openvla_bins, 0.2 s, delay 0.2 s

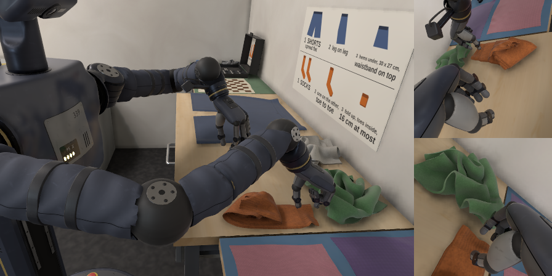R 254 164 686, -4 89 45, 100 1 7, 18, tips 15 24 124, 15 70 125, 7 44 74, -10 40 66, -22 39 59. L 63 17 799, -4 90 44, -74 -32 59, 20, tips 15 -29 124, 21 -64 125, 4 -65 125, -13 -65 121, -27 -67 109. Base. Camera 624, 4 -89 -45

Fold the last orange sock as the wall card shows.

127 133 130 128 128 128 13 128 132 127 128 124 127 128 128 128 128 128 128 128 128 128 128 128 128 128 128 128 55 128 128 128 128 128 128 128 128 128 128 128 128 128 128 128 128 128 128
